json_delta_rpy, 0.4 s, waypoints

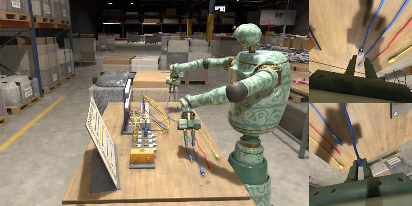R 473 -485 135, 8 -35 -93, 97 -19 15, 15. L 465 339 69, -1 51 -86, -100 -8 -3, 24. Base. Camera 688 1447 610, -4 -96 -28, -100 4 1

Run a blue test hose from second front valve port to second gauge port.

{"right": {"position": {"x": -0.4, "y": 0.3, "z": 0.4}, "grip": 0.00}, "left": {"position": {"x": -0.1, "y": -0.7, "z": -16.1}, "rotation": {"roll": 3.0, "pitch": 2.4, "yaw": -2.2}}, "base": {"forward": -0.1, "left": 0.0, "turn_left": 0.0}}
